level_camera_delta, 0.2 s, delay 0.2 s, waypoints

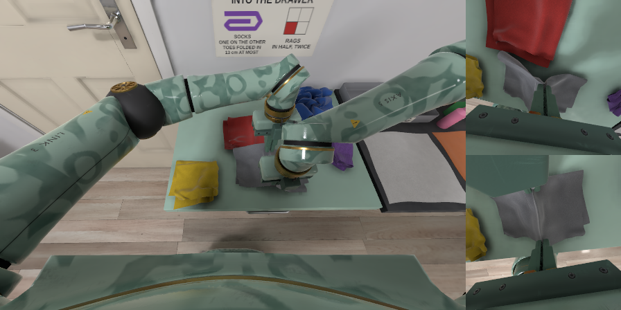R 114 441 174, -1 100 9, 99 0 11, 2. L 108 442 278, 0 99 -16, 99 1 10, 3. Base. Head 0 60. Camera 1271, 0 87 50, 100 0 0

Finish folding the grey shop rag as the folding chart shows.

R489433513498505499498 L494431512498503498498 B500500500 E500504
